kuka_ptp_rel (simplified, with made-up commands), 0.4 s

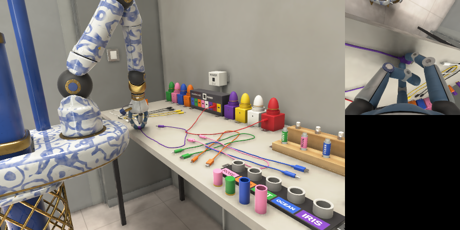R joints 17 28 40 143 -32 8 -29, 334 156 15, 5 26 -97, 19 95 26, 23, tips 0 28 102, 14 7 147, -14 7 147. Torso joints 553. Base. Camera -71 -895 360, 47 84 -26, 86 -50 -7

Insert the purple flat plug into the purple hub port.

GRIP(5.5)
SET_index({index_x -12.0, index_y -6.1, index_z -10.9})
SET_middle({middle_x 12.1, middle_y -6.7, middle_z -10.6})
